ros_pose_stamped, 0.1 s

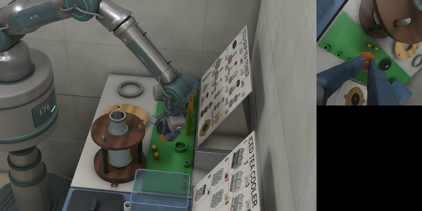R 647 26 147, -19 21 -96, -64 71 29, 11. Base. Camera 1070 -1076 1213, -30 72 -63, 92 40 2
pose: {position: {x: 0.6473, y: 0.0257, z: 0.1465}, orientation: {x: 0.355, y: -0.924, z: -0.135, w: 0.051}}
gripper: {position: 0.0112}
base: {forward: 0.0000, left: 0.0000, turn_left: 0.000}

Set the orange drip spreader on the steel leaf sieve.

pose: {position: {x: 0.6270, y: 0.0161, z: 0.1964}, orientation: {x: 0.363, y: -0.920, z: -0.137, w: 0.059}}
gripper: {position: 0.0086}
base: {forward: 0.0000, left: 0.0001, turn_left: 0.000}
